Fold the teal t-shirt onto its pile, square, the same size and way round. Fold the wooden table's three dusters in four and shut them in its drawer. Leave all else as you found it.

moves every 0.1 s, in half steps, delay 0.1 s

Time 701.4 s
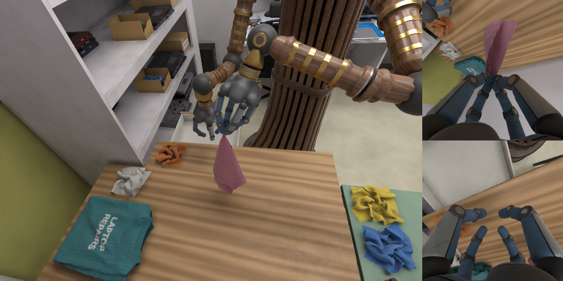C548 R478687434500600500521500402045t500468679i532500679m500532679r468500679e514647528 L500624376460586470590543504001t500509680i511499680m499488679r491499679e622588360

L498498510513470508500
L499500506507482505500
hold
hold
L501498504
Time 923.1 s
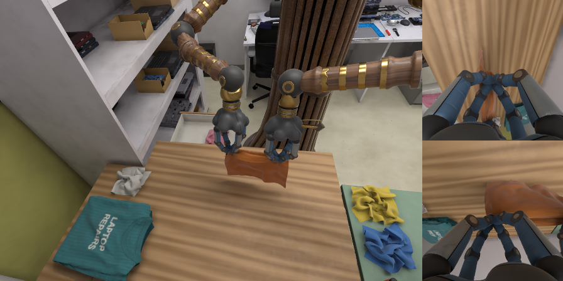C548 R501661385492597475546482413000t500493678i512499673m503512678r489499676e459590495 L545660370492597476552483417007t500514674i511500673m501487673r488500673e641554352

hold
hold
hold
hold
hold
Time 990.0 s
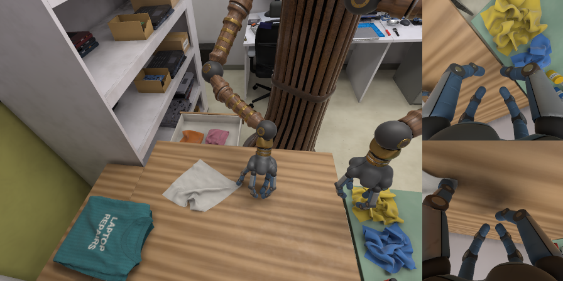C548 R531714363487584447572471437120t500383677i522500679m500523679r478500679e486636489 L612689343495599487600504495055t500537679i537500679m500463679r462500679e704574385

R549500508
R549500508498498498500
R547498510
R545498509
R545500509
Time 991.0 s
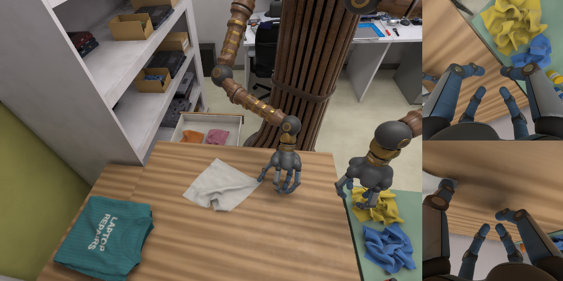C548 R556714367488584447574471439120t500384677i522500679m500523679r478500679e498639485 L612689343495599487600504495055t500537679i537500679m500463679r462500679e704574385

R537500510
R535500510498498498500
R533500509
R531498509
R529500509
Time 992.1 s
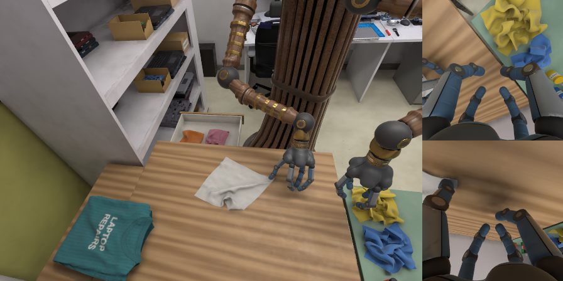C548 R569714370489584446574471440120t500384677i522500679m500523679r478500679e505641482 L612689343495599487600504495055t500537679i537500679m500463679r462500679e704574385

R498466502e500464498 L502464502e498470498
R498452502e500456498 L501452504e498458498
R499450504e501456496 L499448506e498456498
R500452502e503456496 L499452504e498460498
R500456502e503456496 L500458502e496462497
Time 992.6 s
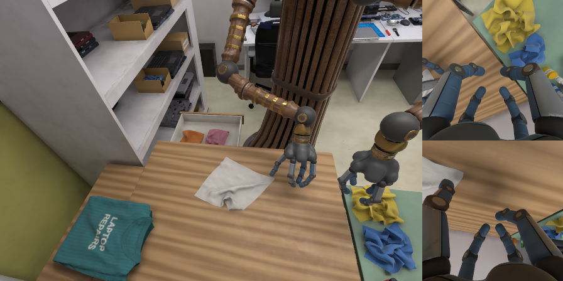C548 R569705370490583446574470440119t500384677i522500679m500523679r478500679e504633482 L612679343495599486600504495055t500537679i537500679m500463679r462500679e704565385

R500458502e503458496 L500458502e496462497
R500462502e503460496 L500460502e496464497
R499472504e507462497 L499472504e496472497
hold
hold
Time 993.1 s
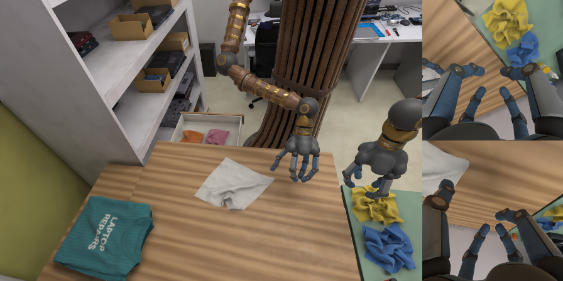C548 R569694369489583446574470440119t500384677i522500679m500523679r478500679e505622482 L612669343495599487600504495055t500537679i537500679m500463679r462500679e704554385

L502498502
hold
hold
Ri501500500m500501500r499500500
Ri515500505m500515505r485500505
Rt500503501i539500509m500539509r460500509
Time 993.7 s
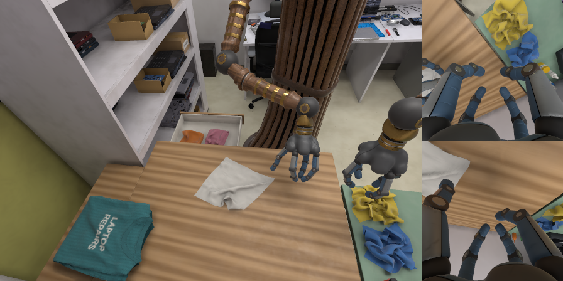C548 R569694370490583446574470440119t500384677i522500679m500523679r477500679e505621482 L612669343495599487600504495055t500537679i537500679m500463679r462500679e704554385

Rt500505501i561500505m500558505r442500505
Rt500504501i561500498m500561498r433500496
Ri552500491m500552491r449500492
hold
Rr488500496
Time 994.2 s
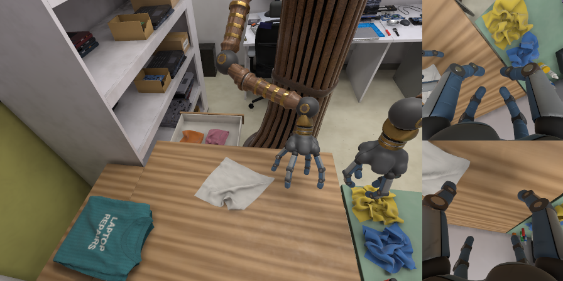C548 R569694370490583446574470440186t500389679i594500684m500594684r403500683e505621482 L612669343495599487600504495055t500537679i537500679m500463679r462500679e704554385

hold
Rr498500499
Rt500506500i498500500m500498500r501500500 L499498504t500498500i498500500m500502500r502500500
R493498507502500500500t500515500i492500500m500492500r507500500 L493500507t500497499i496500499m500504499r504500499
R484496514502502498500t500513500i488500500m500488500r512500500 L484500512502498500500t500491497i486500495m500514495r513500495
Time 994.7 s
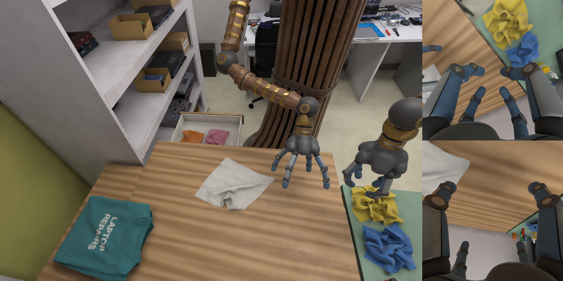C548 R569694370490583446574470440196t500391679i609500679m500609679r391500679e505621482 L612669343495599487600504495054t500537679i537500679m500463679r463500679e704554385

R479496517503504496500t500509500i489500500m500489500r511500500 L477500517502498498500t500499500i498500500m500502500r501500500
R479498519505506497500t500505500i489500500m500489500r510500500 L475502518502498498500t500494498i491500497m500509497r508500497
R477498519506506499500t500504500i489500500m500489500r510500500 L475502518502498500500t500504502i506500503m500494503r495500503
R477498519506506499500t500504500i489500500m500489500r510500500 L475502516502496500500i505500502
R475498518505506497500t500506500i489500500m500489500r510500500 L475504518502496498500m500493502
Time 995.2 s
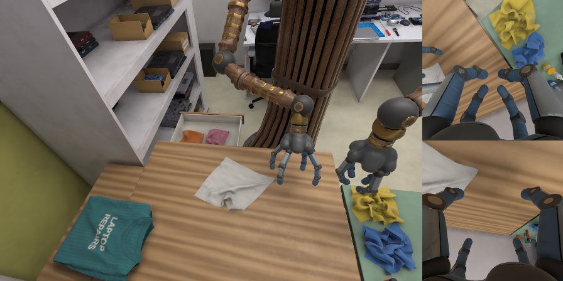C548 R564694373489586450571471436164t500407679i591500679m500591679r408500679e501623486 L606670347496599488600504497039t500530677i528500677m500472677r471500676e700557382

R472498520505506497500t500507500i489500500m500489500r510500500 L472506520502498498500
R472498522507508497500t500508500i489500500m500489500r511500500 L471506520502498500500
R472496520507508497500t500508500i489500500m500488500r511500500e487496508 L469506519502496500500i501500500
R471496520507506497500t500509500i489500500m500488500r511500500e485496508 L470506522502496498500
R470498522507506497500t500509500i488500500m500488500r511500500e486500512 L471506520502498498500
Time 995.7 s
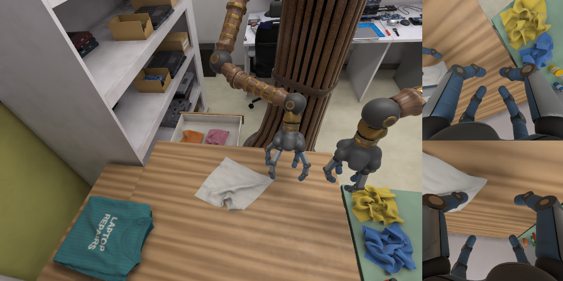C548 R556694379489589455566472430137t500418679i574500679m500574679r424500679e497624491 L599672351497600491600503500050t500535679i534500679m500465679r466500679e695562378

R470498522507508497500t500509500i488500500m500488500r512500500e488502512 L468508521504498501500
R468496521507508497500t500509500i488500500m500488500r512500500e488502512 L468508521504496501500
R468498521507508495500t500511500i488500500m500488500r512500500e488502512 L468510521502496498500
R468498521507508495500t500512500i487500500m500487500r513500500e488500512 L468510521502496498500
R468498523507510497500t500512500i487500500m500487500r513500500e488500510 L466510521504496501500
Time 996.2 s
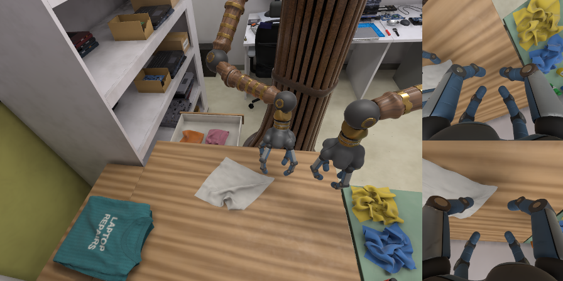C548 R548694384490592461560474424103t500433679i556500679m500555679r442500679e493625496 L590675357498600493600502503050t500535679i535500679m500465679r466500679e687567374

R468498523507510497500t500512500i487500500m500487500r513500500 L466512521502496500500
R466498521507508497500t500513500i487500500m500487500r513500500 L466512521502496498500
R466498521509508495500t500513499i494500499m500494499r512500499 L466512521504496499500
R468498521509508495500t500513499i494500499m500495499r507500499 L466512521
R466498521507508497500t500509500i498500500m500499500r502500500 L468514521502496500500
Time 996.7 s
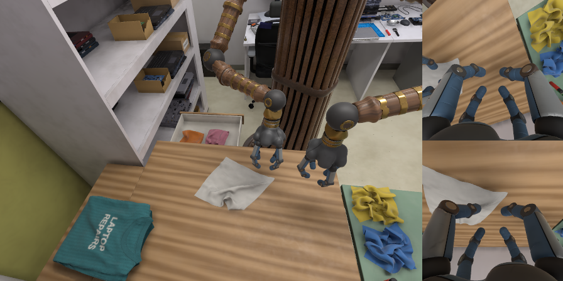C548 R539694390490594468552477418065t500454679i538500679m500537679r461500679e489626501 L581679362499600497600501507050t500535679i535500679m500465679r466500679e679573370

R466496521507508497500t500505498i488500496m500488496r510500496 L468514521502496500500
R466496521509510495500t500500501i499500500m500499500r502500500 L468514521504496499500e464516486
R467498519509510495500t500501500i500500501m499500500 L466514521
R467500519507508497500t500510496i489500495m500489495r512500495 L467516519502496500500
R467498519507508497500t500501500i502500501m500502501r498500501 L469516519
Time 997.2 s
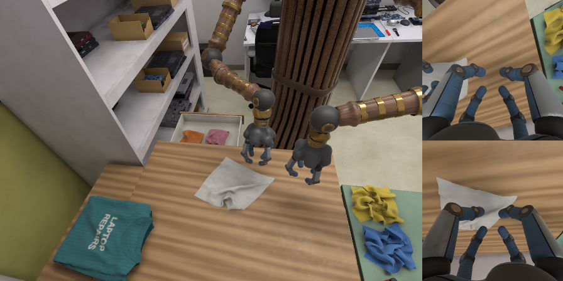C548 R529694395492597476544482412052t500462679i533500678m500533678r467500678e487626505 L572683367500600500599500511050t500535679i535500679m500465679r466500679e670579367

R469498519507508495500t500502500i497500499m500498500r503500499 L470516522500498500500
R469498519509508495500t500507498i490500496m500491496r510500496e487494504 L471518520
R469498519509508497500t500500502i505500502m500505502r495500502e488492502 L469518519500498500500
R467500517507510497500t500497502i508500503r492500503e489496504 L469518519
R469504515505510497500 L471520520498498500500
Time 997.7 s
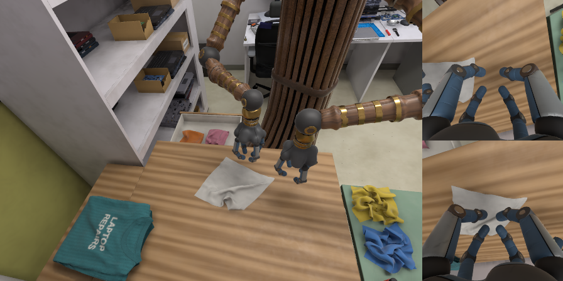C548 R520694400494598483536486408035t500470676i524500675m500525675r476500675e484626508 L563689372501600501599499513050t500535679i535500679m500465679r466500679e661586366

R471506516506508499500 L472522520498496502500
R471508518506508499500 L473520516
R471512518505508497500 L473522518500498500500
R471516516505508497500 L473522516
R473518514506508499500 L473522516500498500500
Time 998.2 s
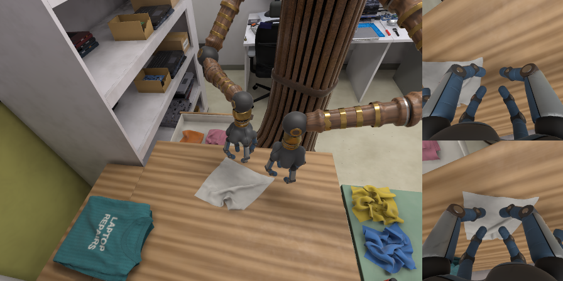C548 R512696404496599489528490404050t500465679i534500679m500534679r466500679e482627512 L555695376500600500599499516050t500535679i535500679m500465679r466500679e653593367

R473518514506508499500 L475522516
R473518514504508499500 L477522515
R476518512502508498500 L477520517500498502500
R476520512504508499500 L477520515
R476520512504506499500 L477520515498498500500
